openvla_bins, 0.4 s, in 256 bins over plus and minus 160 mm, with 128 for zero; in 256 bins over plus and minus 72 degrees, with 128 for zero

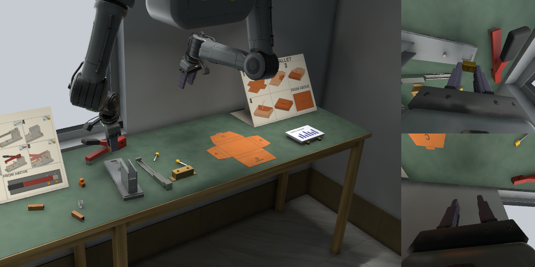R -62 -212 1998, -25 69 68, -67 39 -64, 42. L -336 45 1821, -2 78 63, -48 -56 67, 29. Base. Camera 970, 4 -89 -45

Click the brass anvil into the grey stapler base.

128 128 128 128 128 128 116 128 155 153 126 136 128 0 128 128 128
